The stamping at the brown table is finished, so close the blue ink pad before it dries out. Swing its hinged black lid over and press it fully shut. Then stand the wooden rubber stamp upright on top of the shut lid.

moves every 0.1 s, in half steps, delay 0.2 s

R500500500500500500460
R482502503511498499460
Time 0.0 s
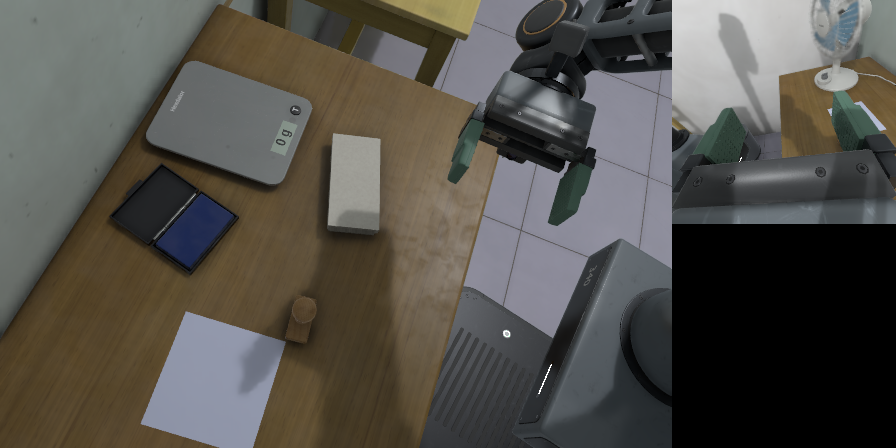C566 R557608304462507408408503538094e615545303

R456508511527496499460
R425516517544496498500
R398526524557498497460
R384532528561502498460
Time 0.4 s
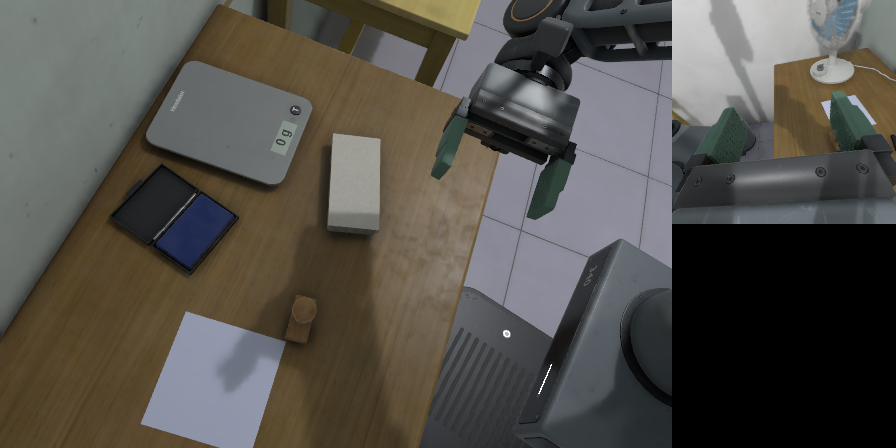C566 R548610306465524410407497536081e613546303

R380538529561506498460
R382542530556510501460
R381546532551512502466
R383550532546514504500
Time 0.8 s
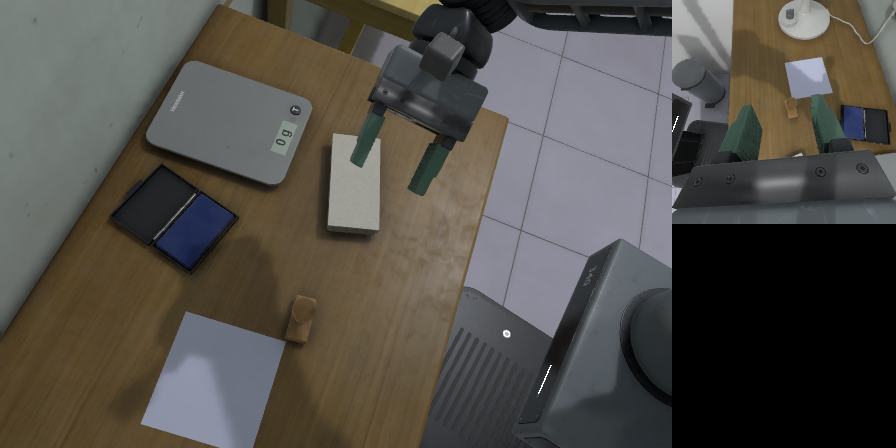C566 R523618312463561429407483533045e603549303

R386552531546516506500
R388556531543518510500
R390560532541520511500
R392566531538520512500
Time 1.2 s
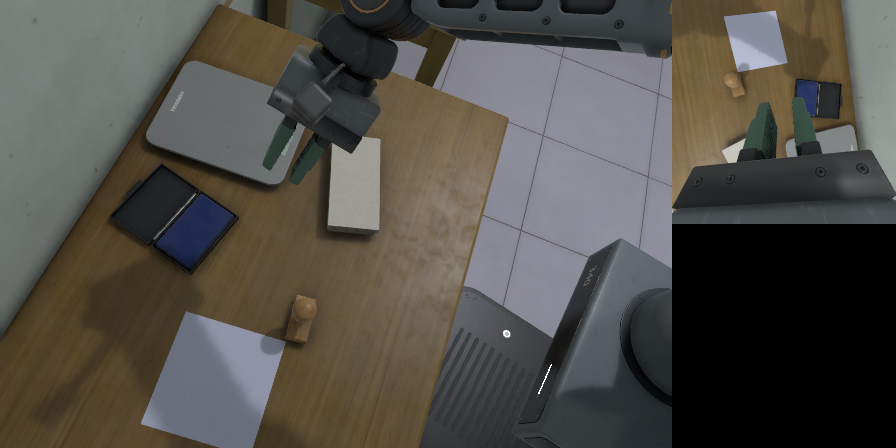C566 R499629319455578457412468534020e590557303

R395570529538518514500
R401578527535518518500
R408584527532518519500
R426584521529516516500
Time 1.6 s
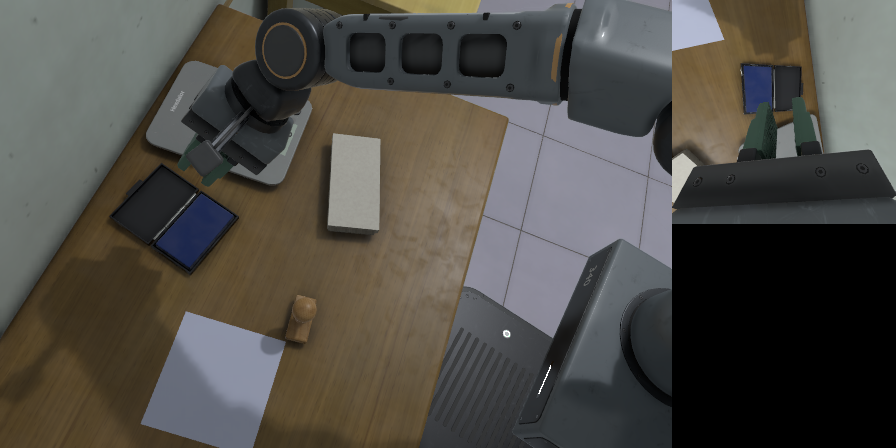C566 R476645325443581486420450534020e577570303

R446580516525512515500
R466568511518510511500
R483554508512508508500
R493534502507504504500
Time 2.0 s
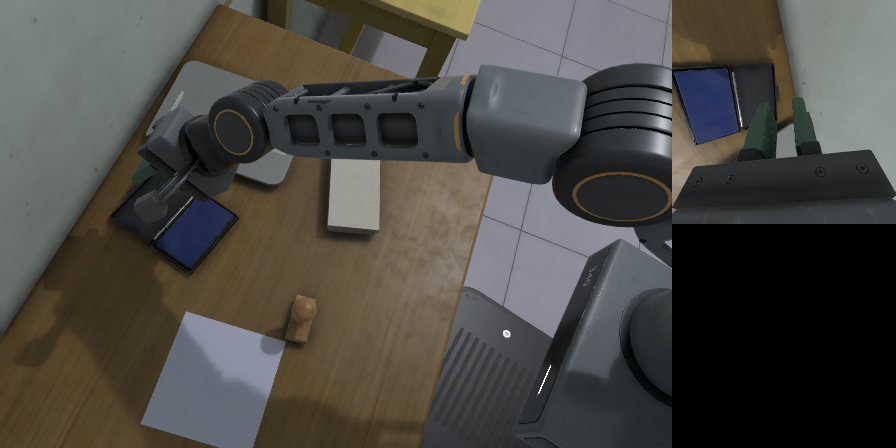C566 R463661329435576505429437531020e567584302

R499514502
hold
hold
R498504499
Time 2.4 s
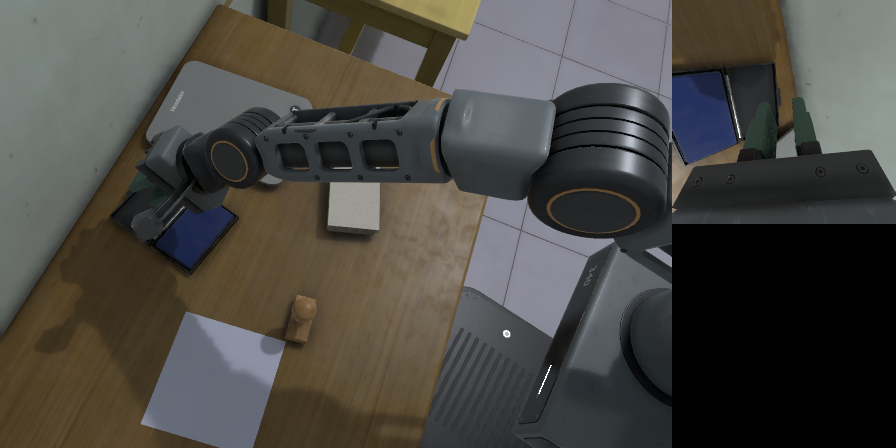C566 R462666329433574509431434530020e566587301

R484516504
R471532509
R466542509
R471544507
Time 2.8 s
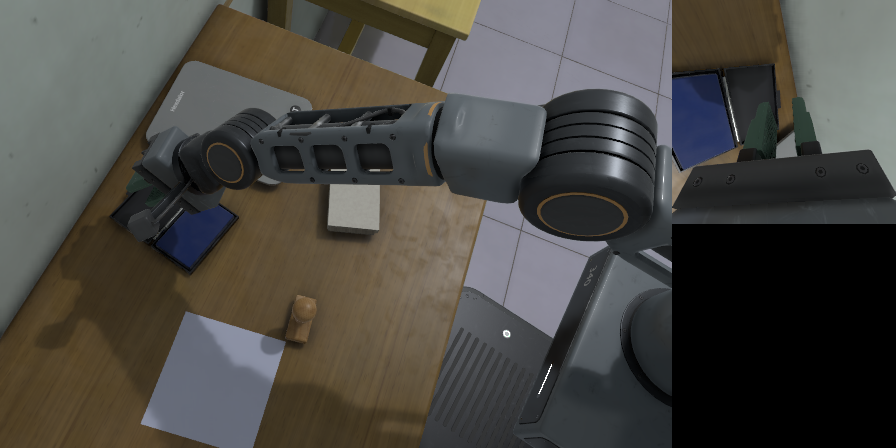C566 R459669330434574509431434530020e564593302

R478546504
R487548503
R493540502
R498528499500500500500
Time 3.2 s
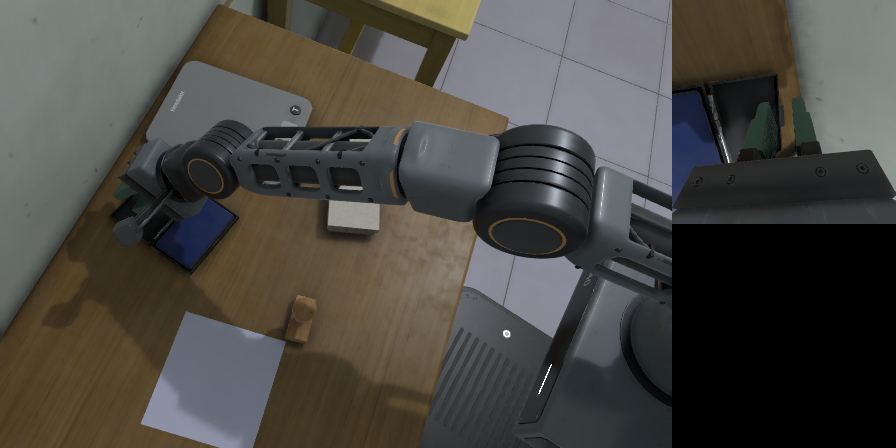C566 R454679331434574509431435530020e561607303

R507514496493500496500
R515510490482500489500
R528510481472500482500
R536510475465500478500
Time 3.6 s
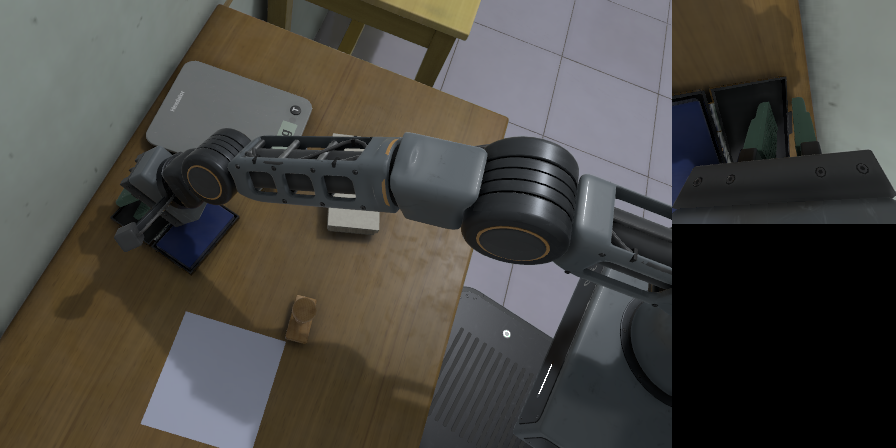C566 R455682330436577505429438534020e561609304

R539510471461500477500
R541512472461500477500
R541512472461500477500
R541512472459498474500
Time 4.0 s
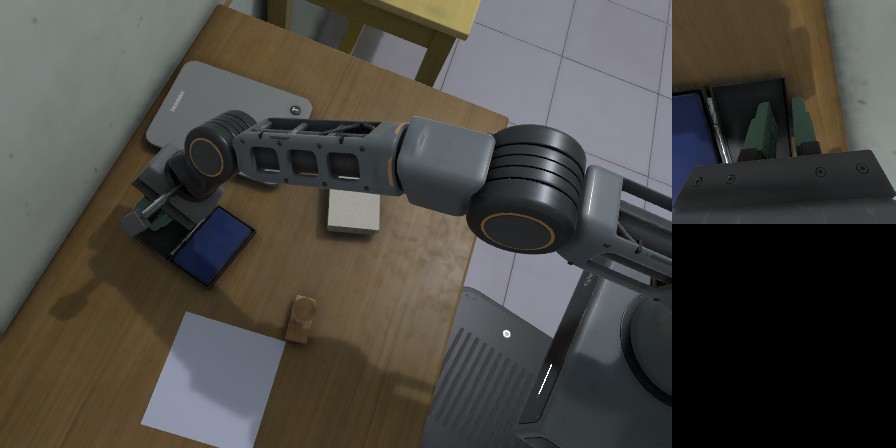C566 R463682325448584484421460547020e562607306

R541514470459498474500
R539514471461500477500
R534518474468500481500
R529520479476498483486
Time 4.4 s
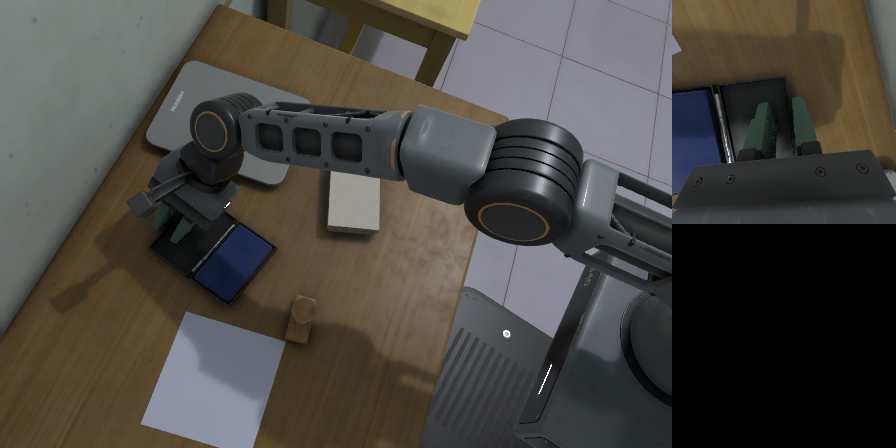C566 R470682320461583461417487555021e563611309

R521522483485498488500
R513522489
hold
hold
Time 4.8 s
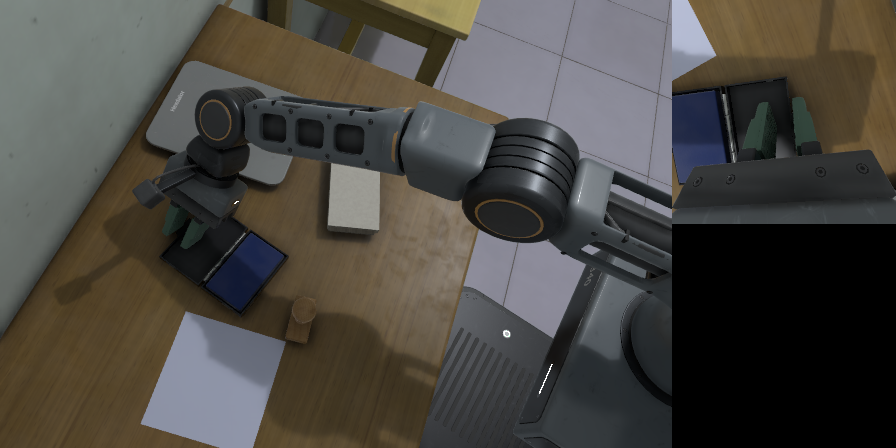C566 R473681318465581452417497555018e563612310

hold
hold
hold
R508510492499500496500
R505496495502500501500
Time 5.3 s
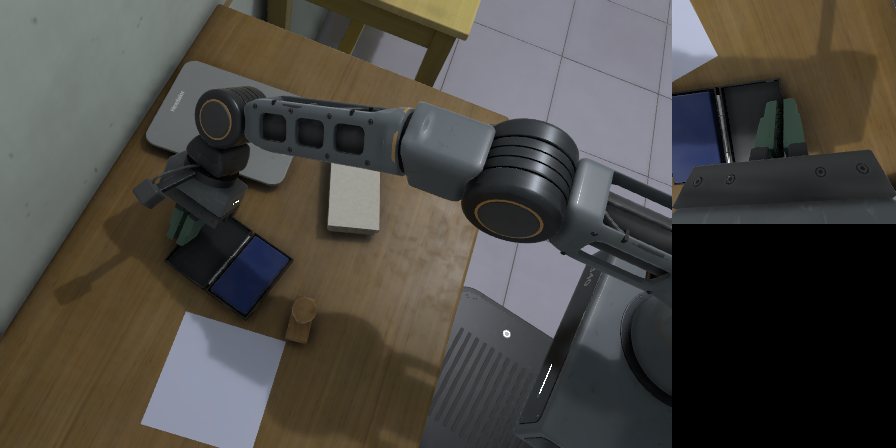C566 R473681318465581452417497555005e563613310

R496486501509500513500
R485476510517500528500
R479470515523500537500
R479468517528500543500
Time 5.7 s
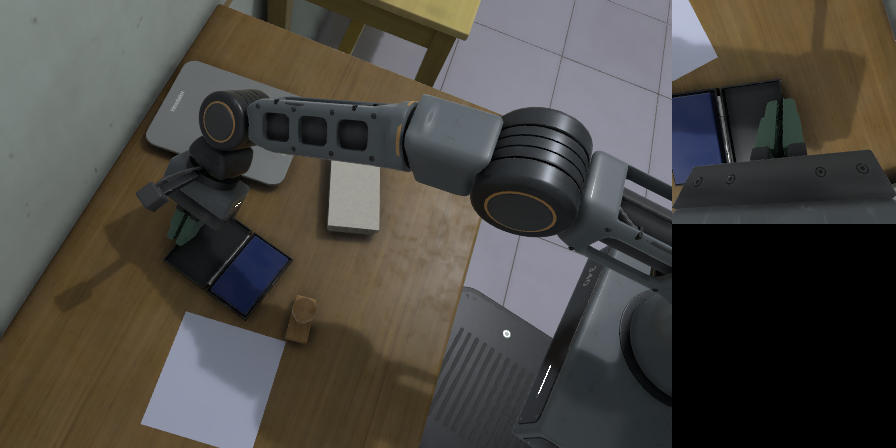C566 R472679319457580458417485554004e564603309

R479466517532500548500
R483468518532500548500
R486474515531500546500
R488476513529500545500
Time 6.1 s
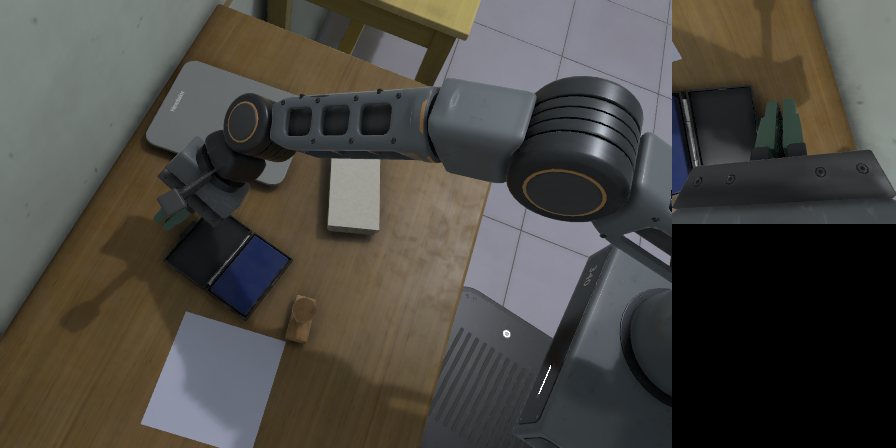C566 R467672322431568474429447547004e567591308

R489478511530500543500
R489480509530500543500
R490482508530500543500
R493484509529500545500
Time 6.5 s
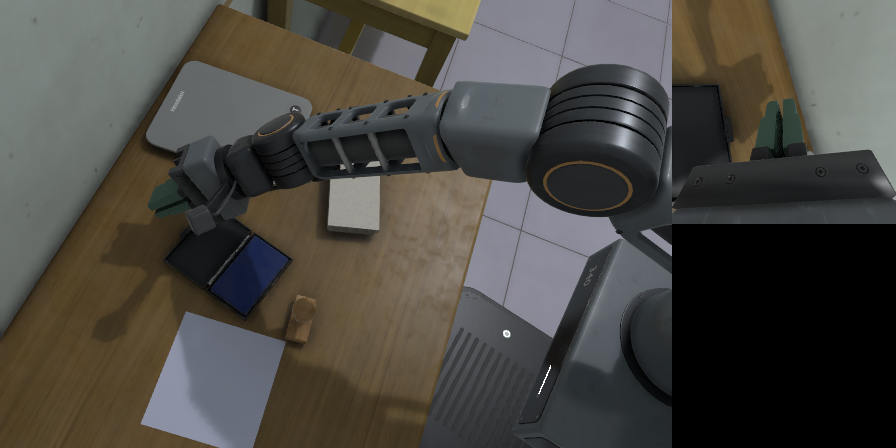C566 R465667325412546487452418532004e567588307

R495488509526502540500
R496494507519502528500
R497496503512500516513
hold
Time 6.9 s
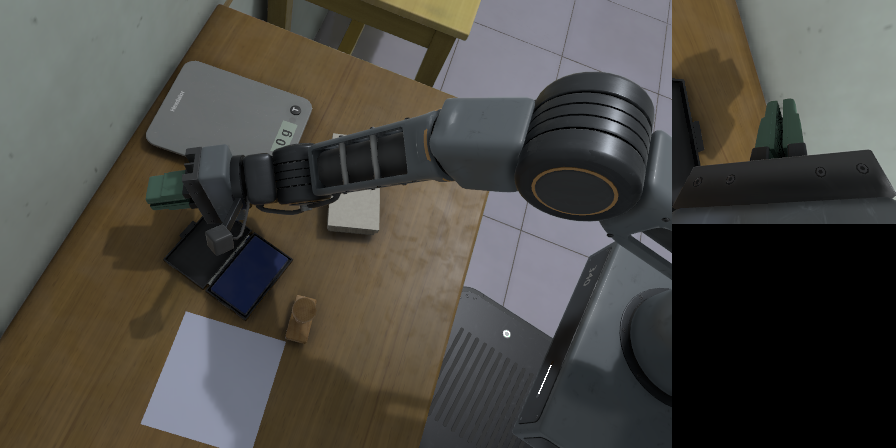C566 R464665326403522494477404515004e566592307

hold
hold
hold
hold
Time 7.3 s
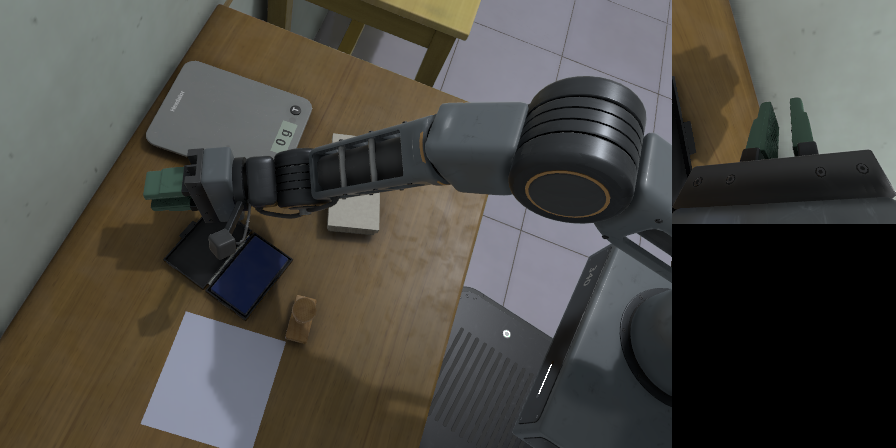C566 R463665327402520494479403513017e566592307

R500498500495500495500
R498498499485500479500
R498498499478500467500
R498500501474500460500
R498500501472500459500
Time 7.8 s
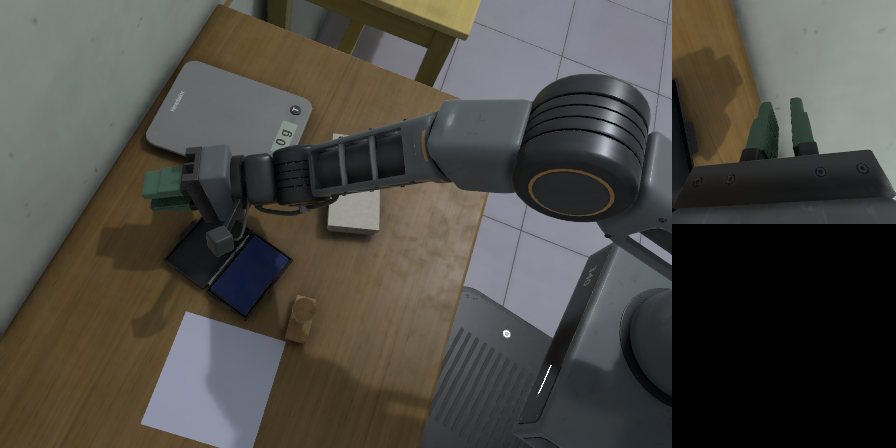C566 R463664326405529492470407520017e567589307

R499500504474500460500
R499500502475500462500
R499500502475500462500
R499502502475500462500
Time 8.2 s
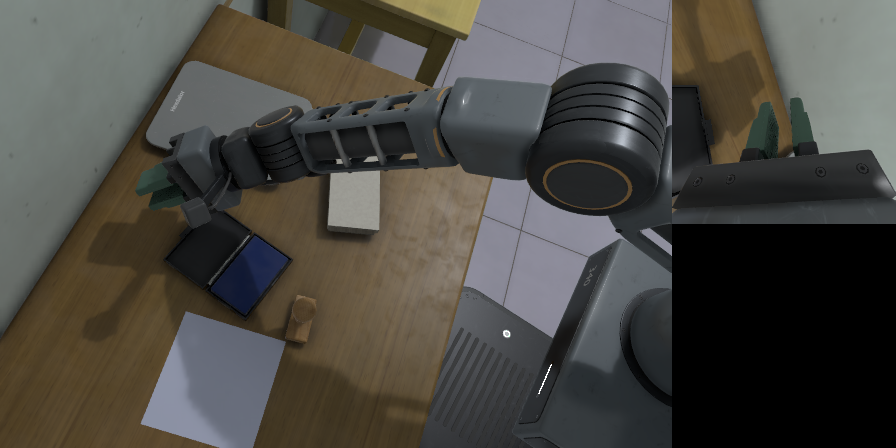C566 R463664327417553484445425536017e568589308

R499504502478500467500
R502504501484500475489
R502502501
hold
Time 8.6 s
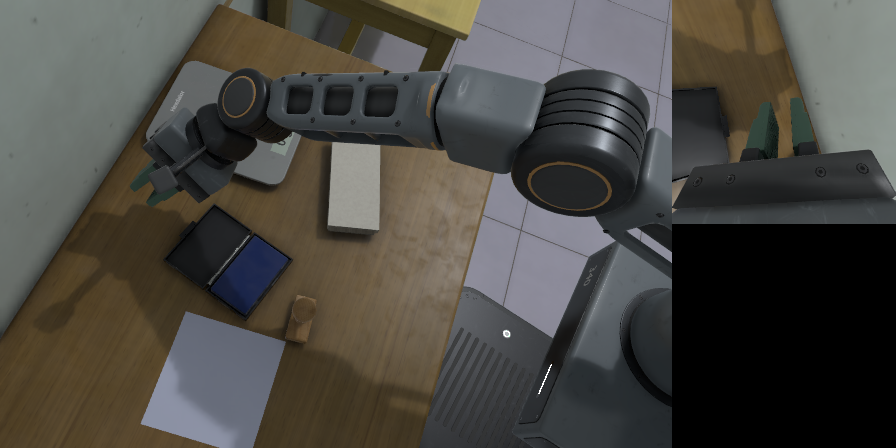C566 R462664327433569473428448547017e566595309

hold
hold
hold
hold
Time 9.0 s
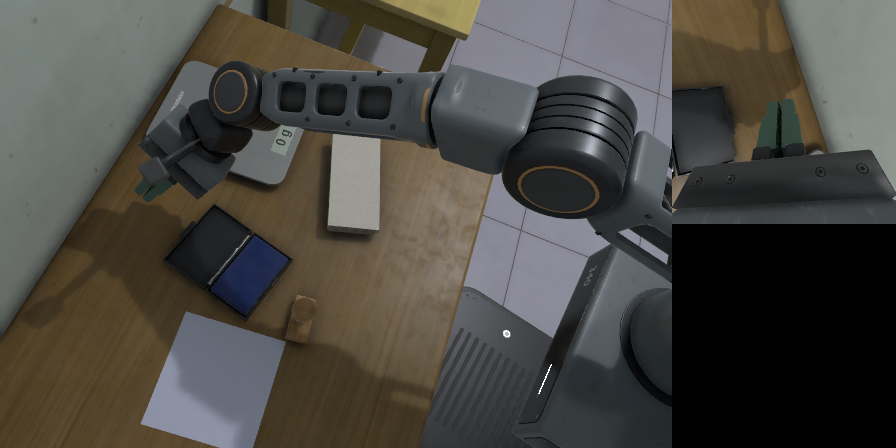C566 R462665327435570472427451548002e566595310

hold
R508504494494500492519
R514510485485500486500
R522520479478500475500
R528528474474500468500
R530534475475500464500
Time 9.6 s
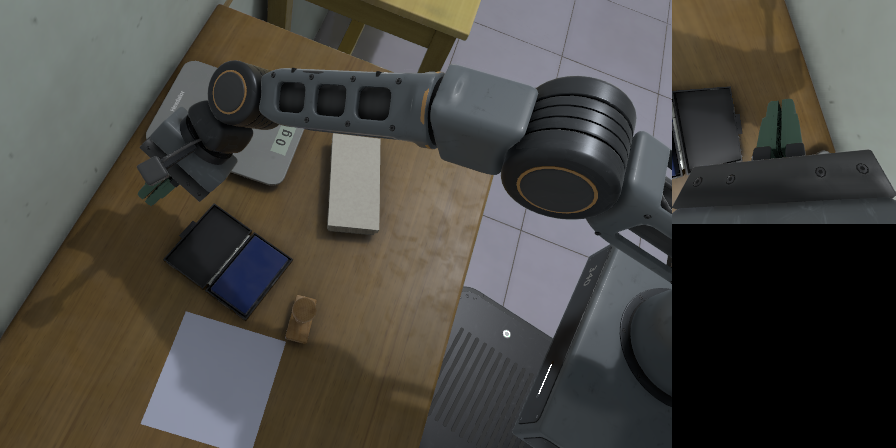C566 R465666325440573467424461551005e566597310

R530534475479500463500
R524530482484502469500
R516524488490502476500
R508514494495500486500
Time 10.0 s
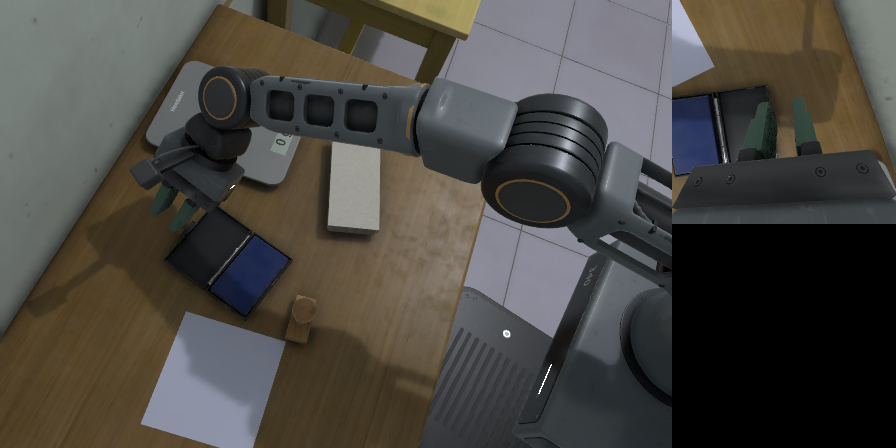C566 R471673320460579454417491556021e564606310

R502504499499500496500
hold
hold
R498520499
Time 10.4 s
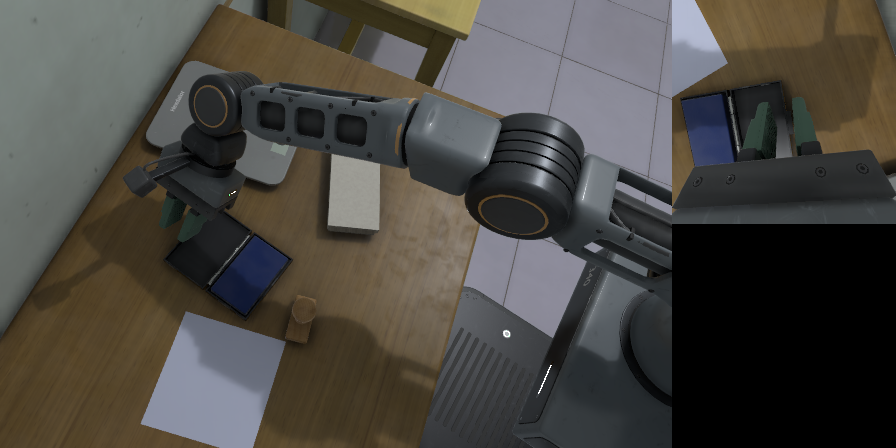C566 R472675319467581452418500557021e563610310

R498540499
R500540500500498500500
R499526502
R499512502
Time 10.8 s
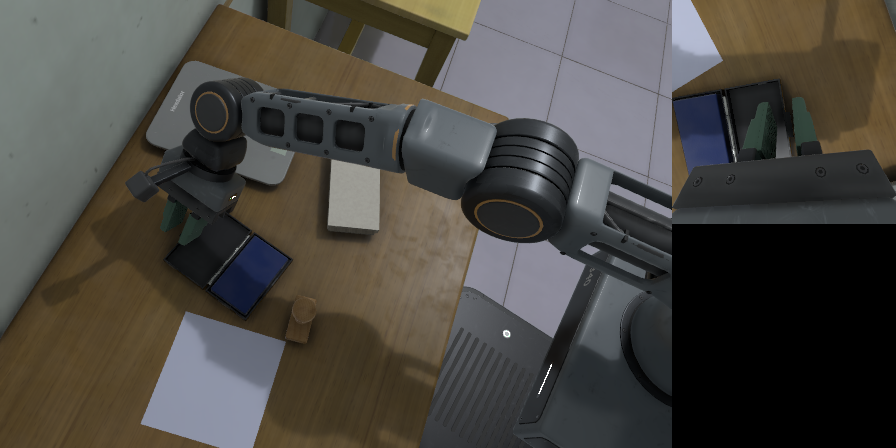C566 R472681318467581452417500556021e563616310

R500504500
hold
R500504500500500500486
hold
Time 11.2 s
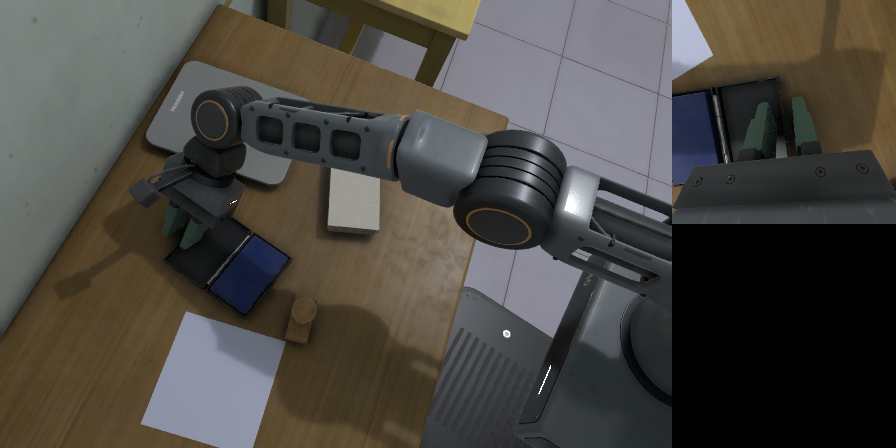C566 R472683319467581451417500556021e563617311

hold
hold
hold
hold
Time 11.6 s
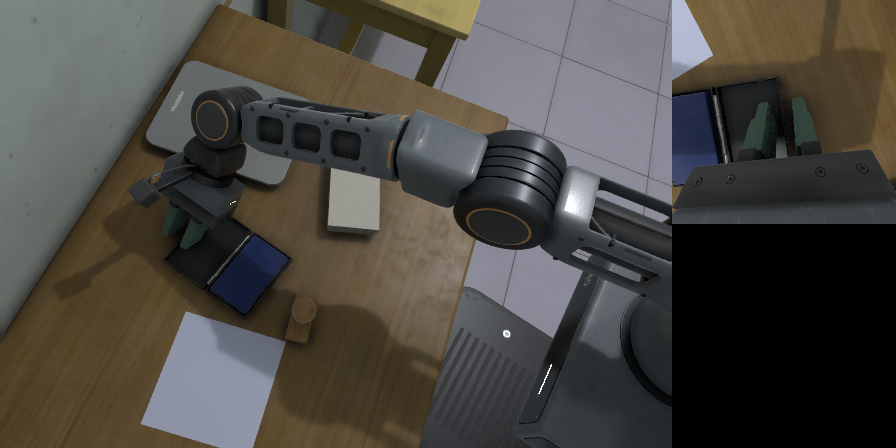C566 R472683319467581451417500556015e563618311

hold
hold
R500498500501500502500
R498492501504500507500
R490482508512500518500
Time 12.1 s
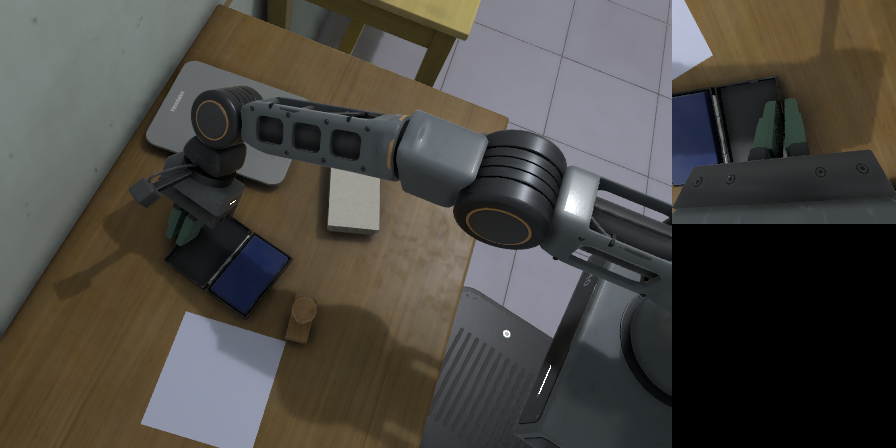C566 R472683319467581451417500556007e563617311

R484476512519500528500
R481470516525500538500
R479466515530500543500
R481466516531500546500
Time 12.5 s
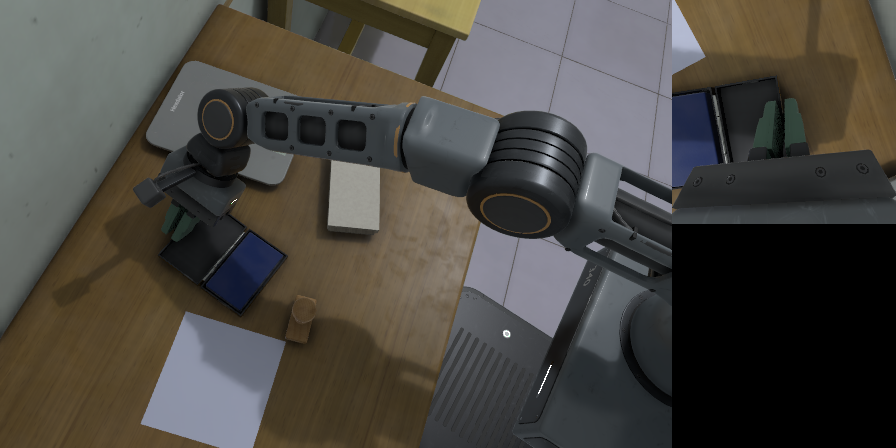C566 R470679321454579460419480555007e564603310

R484468514532500548500
R488472513531500546500
R491476510530500541500
R492480508530500541500
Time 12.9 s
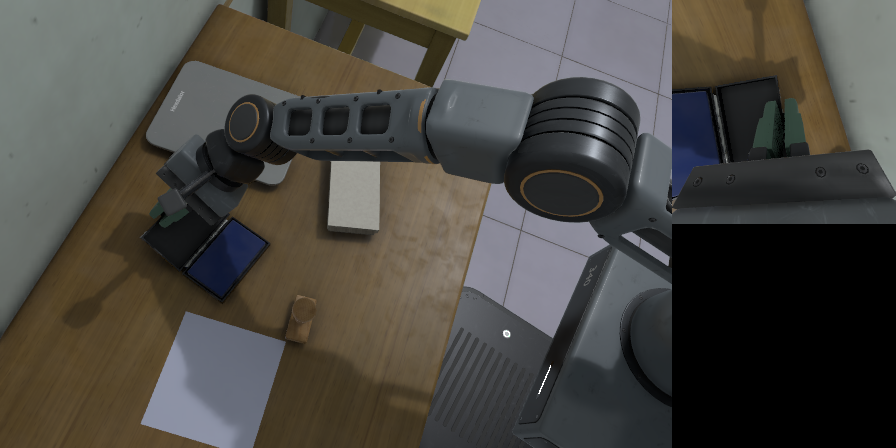C566 R466672324428566477433442546007e567591308

R492482506528500541500
R492484506528500541500
R492486506530500543500
R494488507528500541500
